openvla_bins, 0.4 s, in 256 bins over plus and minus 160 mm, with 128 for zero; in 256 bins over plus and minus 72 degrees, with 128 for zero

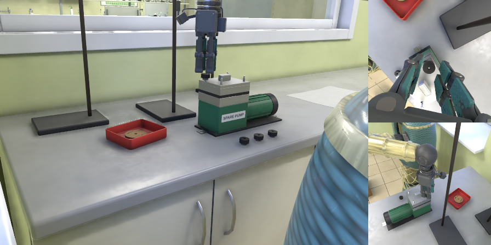R 61 -162 893, -3 94 33, 23 -31 92, 32. Camera 320, 2 -95 -32

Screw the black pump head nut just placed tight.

128 128 128 130 51 101 74
